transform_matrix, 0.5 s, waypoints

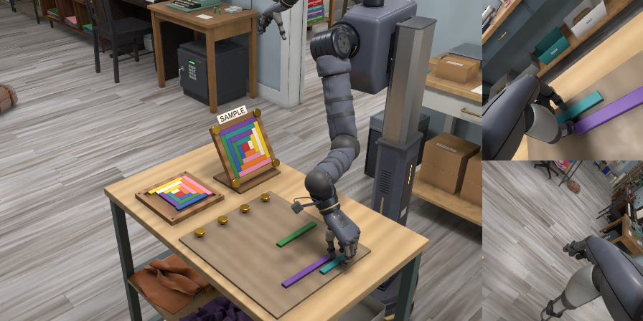R 438 53 391, 0 0 -100, 100 0 0, 96, tips 15 -12 123, 21 106 124, 4 106 125, -13 107 122, -28 104 102. L -248 635 24, 0 0 -100, 99 -16 0, 12, tips 15 -28 125, 15 -66 126, 6 -44 74, -10 -40 66, -21 -39 59. Base. Camera -774 1639 992, 57 -65 -51, -76 -65 -2
right matrix: 0.000 1.000 -0.001 0.438 1.000 0.000 0.000 0.053 0.000 -0.001 -1.000 0.391; gripper: 0.096; thumb: 0.015 -0.012 0.123; index: 0.021 0.106 0.124; middle: 0.004 0.106 0.125; ring: -0.013 0.107 0.122; little: -0.028 0.104 0.102
left matrix: 0.156 0.988 0.002 -0.248 0.988 -0.156 -0.001 0.635 -0.001 0.002 -1.000 0.024; gripper: 0.012; thumb: 0.015 -0.028 0.125; index: 0.015 -0.066 0.126; middle: 0.006 -0.044 0.074; ring: -0.010 -0.040 0.066; little: -0.021 -0.039 0.059
base: 0.000 0.000 0.000

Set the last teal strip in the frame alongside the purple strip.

right matrix: 0.000 1.000 0.000 0.437 1.000 0.000 0.000 0.054 0.000 0.000 -1.000 0.391
left matrix: 0.155 0.988 0.005 -0.247 0.988 -0.155 -0.005 0.635 -0.004 0.006 -1.000 0.022; gripper: 0.000; thumb: 0.015 -0.036 0.123; index: 0.016 -0.058 0.124; middle: 0.006 -0.044 0.070; ring: -0.010 -0.040 0.062; little: -0.021 -0.039 0.056
base: 0.000 0.000 -0.001
